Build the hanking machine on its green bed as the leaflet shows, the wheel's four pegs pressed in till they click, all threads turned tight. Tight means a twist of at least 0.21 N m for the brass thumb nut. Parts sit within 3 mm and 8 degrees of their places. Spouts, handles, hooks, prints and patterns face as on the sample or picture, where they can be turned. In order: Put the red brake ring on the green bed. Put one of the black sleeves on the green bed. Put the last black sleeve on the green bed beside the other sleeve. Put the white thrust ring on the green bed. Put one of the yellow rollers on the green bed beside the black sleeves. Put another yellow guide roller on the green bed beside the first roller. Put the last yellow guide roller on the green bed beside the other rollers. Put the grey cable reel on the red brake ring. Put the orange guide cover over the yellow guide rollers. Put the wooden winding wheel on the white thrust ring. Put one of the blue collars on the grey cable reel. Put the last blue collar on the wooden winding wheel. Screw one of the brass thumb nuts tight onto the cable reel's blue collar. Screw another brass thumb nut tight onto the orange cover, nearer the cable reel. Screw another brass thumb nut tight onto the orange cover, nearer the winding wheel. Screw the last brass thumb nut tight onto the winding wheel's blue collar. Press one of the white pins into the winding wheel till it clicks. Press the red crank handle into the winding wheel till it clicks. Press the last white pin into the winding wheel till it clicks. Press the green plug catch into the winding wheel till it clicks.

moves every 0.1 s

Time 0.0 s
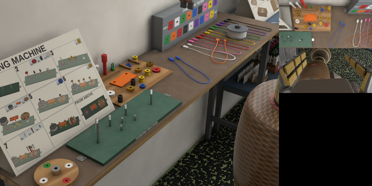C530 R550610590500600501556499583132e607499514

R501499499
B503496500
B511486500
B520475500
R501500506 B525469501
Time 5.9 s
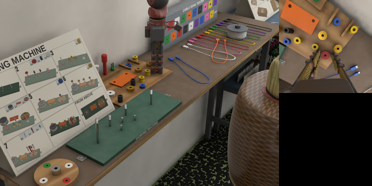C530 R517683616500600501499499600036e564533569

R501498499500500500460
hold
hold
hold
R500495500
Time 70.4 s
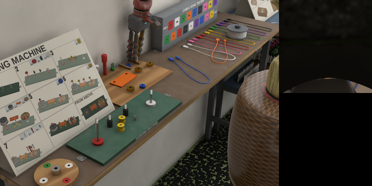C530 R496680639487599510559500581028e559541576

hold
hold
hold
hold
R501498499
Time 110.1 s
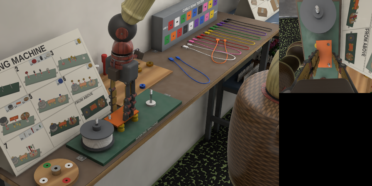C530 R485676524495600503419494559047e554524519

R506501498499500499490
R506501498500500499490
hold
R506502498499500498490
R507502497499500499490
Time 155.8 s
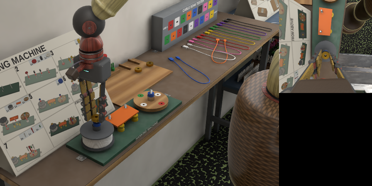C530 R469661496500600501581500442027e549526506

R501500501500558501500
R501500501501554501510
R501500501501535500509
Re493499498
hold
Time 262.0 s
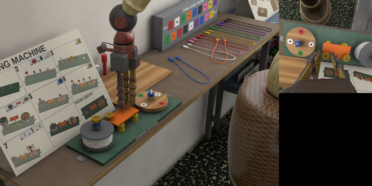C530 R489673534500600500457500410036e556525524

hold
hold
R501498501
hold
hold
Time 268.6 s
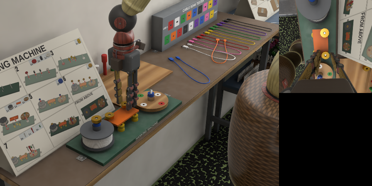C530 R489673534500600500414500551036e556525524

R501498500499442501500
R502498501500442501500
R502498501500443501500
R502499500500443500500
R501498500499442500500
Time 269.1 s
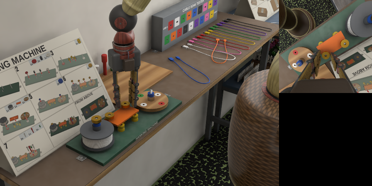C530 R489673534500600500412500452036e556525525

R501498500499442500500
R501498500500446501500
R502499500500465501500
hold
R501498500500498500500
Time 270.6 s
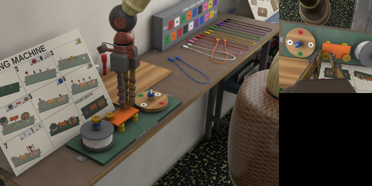C530 R489673534500600500452500412027e556525524

R501498501500544500500
R501498501500555500500
R501498501501557500500
R501498501501558499500
R501498501500558499500
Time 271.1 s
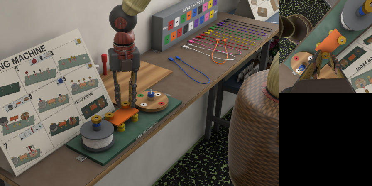C530 R489673534500600500400500491027e556525524

R502498501500558499500
R502498501500558500500
R502498501501558499500
R502498501501558499500
R502498501500557499500
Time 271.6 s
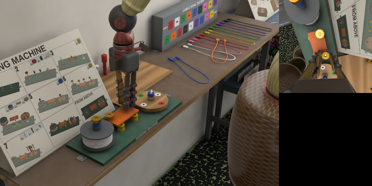C530 R489673534500600500441500580027e556525524

R502498501500557500500
R502498501500558500500
R502498501500558500500
R502498501501558499500
R502498501501558499500
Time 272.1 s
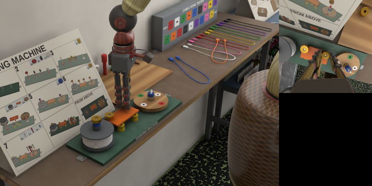C530 R489673534500600500538500592027e556525525

R502498501501558499500
R502498501501557500500
R502498500501557500500
R502498500501558499500
R502498500500558499500
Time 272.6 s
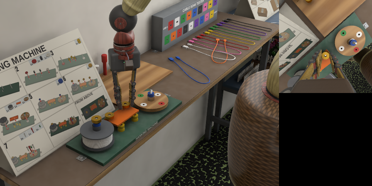C530 R489674534500600500599500515027e556525525

R502498500500558499500
R502498500500558499500
R502498500501558499500
R502498500500557499500
R502498500500557499500
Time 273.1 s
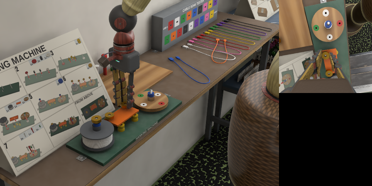C530 R489674534500600500564500423027e556525525

R502498500500558500500
R501498500500554500510
R501498500500535500509
hold
hold
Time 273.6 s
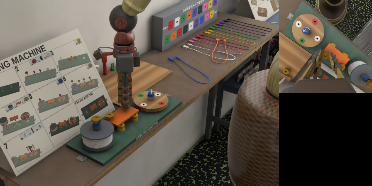C530 R489674534499600500508500400029e556525525

hold
hold
hold
R502498501
hold
hold
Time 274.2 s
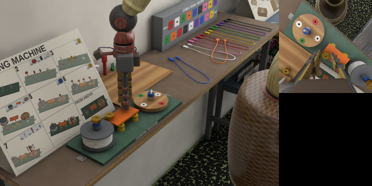C530 R489673534500600500508500400036e556525525

hold
R501499500500478500500
R501499500500456500500
R501499500500445500500
R502498500500444500500
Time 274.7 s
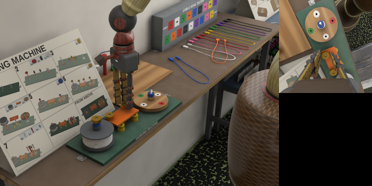C530 R489674534500600500562500422036e556525525

R502498500499444500500
R502498500499444500500
R501498501499443501500
R501498501500443501500
R501498500500444501500
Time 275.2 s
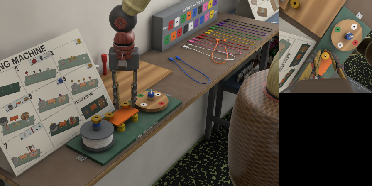C530 R489674535500600500599500511036e556525525

R501499500500444500500
R501499500499444500500
R501498500499443500500
R502498501500443500500
R502498501500444501500
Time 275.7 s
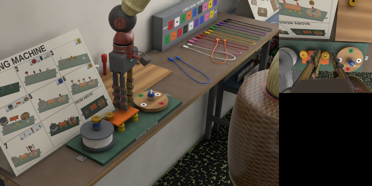C530 R489674535500600500543500590036e556525525

R502498500500444501500
R501498500500444500500
R501498500500443500500
R501499500499443500500
R502498500499444500500
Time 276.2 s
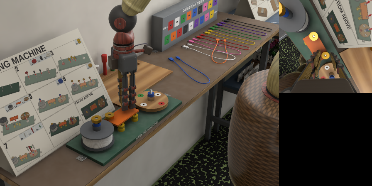C530 R489674534500600500447500585036e556525525

R502498500500444501500
R501498500500444501500
R501499500500444500500
R501498501499443500500
R501498501499443500500
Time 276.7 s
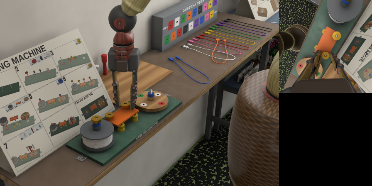C530 R489674534500600500400500501036e556525525

R502498501499444501500
R502498500500448501500
R502498500500466501500
R501498500500486500500
R501499500
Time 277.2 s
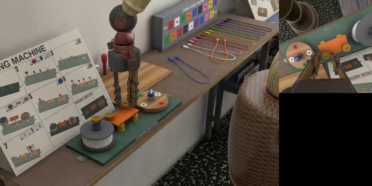C530 R489673535500600500417500444036e556525525

R501499500500500500464
hold
hold
hold
hold
hold
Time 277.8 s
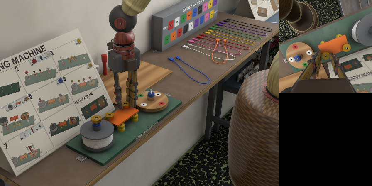C530 R489674534500600500417500444029e556525525

hold
hold
hold
hold
R502498501500504500500
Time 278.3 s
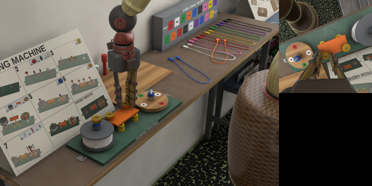C530 R489674534500600500417500444027e556525525

R502498501500522500500
R502498501500543500500
R502498501501554500500
R502498501501556499500
R502498501500557499500
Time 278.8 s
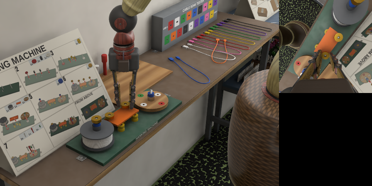C530 R488674534499600500400499509027e556525524

R502498501500557499500
R502498501500557499500
R502498500500556499500
R502498500500556500500
R502498500500556499500
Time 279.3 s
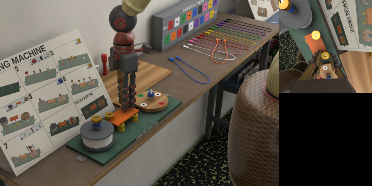C530 R489674534499600500454500589027e556525525

R502498500500557499500
R502498500500556500500
R502498500500556500500
R502498500501556500500
R502498500501556500500
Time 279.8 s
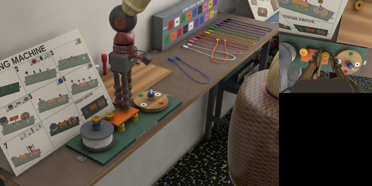C530 R489674535500600500551500586027e556525525

R502498500500555499500
R501498500500552499500
R501498500500547499500
R501498500501544500500
R501498500501544500500
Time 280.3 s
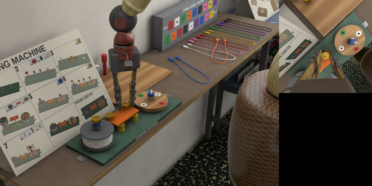C530 R489674534500600500599500515027e556525525

R501498500500545500500
R501498501500545500500
R501498501500545500500
R502498502501545500500
R503498502501545500500
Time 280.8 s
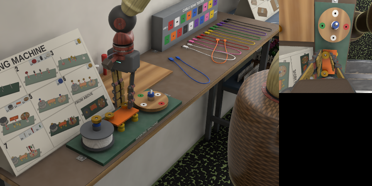C530 R488674534500600500581500441027e556525525

R503498502501543500500
R503498502500529500500
hold
hold
hold
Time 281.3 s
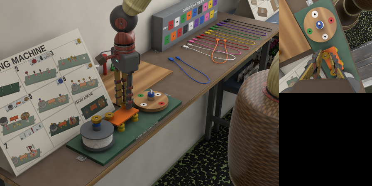C530 R489674534499600499552500414027e556525525

R501498501501501500510
R501498501501501500509
hold
R501498501500500500500
hold
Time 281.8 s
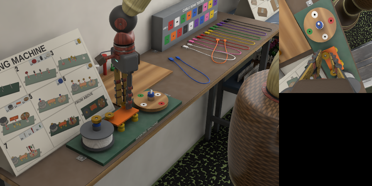C530 R489674534500600500551500414030e556525525

hold
hold
hold
R501494500
R501487500
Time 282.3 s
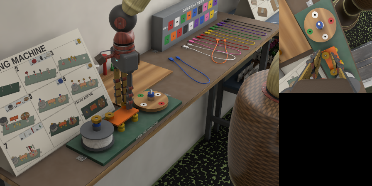C530 R489673534500600500551500414036e556525525

R500481506500500500504
R500479515
R497480529
R492483543
R489487550
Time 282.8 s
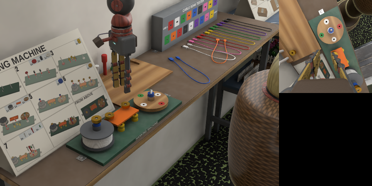C530 R486664548500600500551500414040e559522529

R486490550500500500500
R485492543500497500500
R487494533501492500500
R490496523501483501500
R492496516501472501500
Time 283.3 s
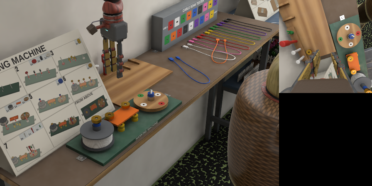C530 R479661566500600499565500424040e555525538

R494497512500464500500
R494497511500461500500
R493498511500461501500
R493498511500461501500
R493497510500462501500
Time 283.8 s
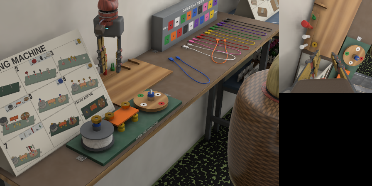C530 R475660572500600500599500483040e553527541

R493498510501462500500
R493499509501461500500
R492499509500461500500
R492499509500462501500
R492499509500462501500
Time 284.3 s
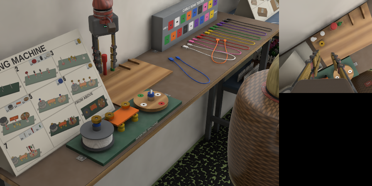C530 R470661577500600501587500549040e549530543

R492499509500461501500
R492500508500461500500
R490503508500465501500
R489507508500472501500
R492514506500482500500
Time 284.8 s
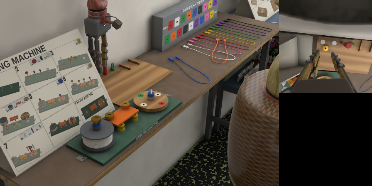C530 R464663581499600501544500590040e546534546

R497521503500492500500
R501523501
R502519500
R502510500
hold
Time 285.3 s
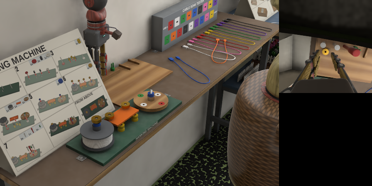C530 R464673581499600501541500591040e541540548

hold
R501498500
hold
R501501500
R501506501
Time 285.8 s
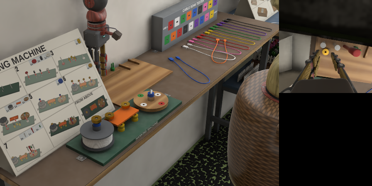C530 R464674581499600501541500591040e541540548

R500512501
R500515501
R500514500
R501510500
R502506500
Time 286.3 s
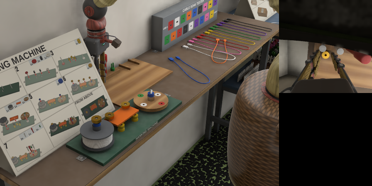C530 R463681581499600501541500591040e538545549

hold
hold
R502498500500500500460
hold
R501498500
hold
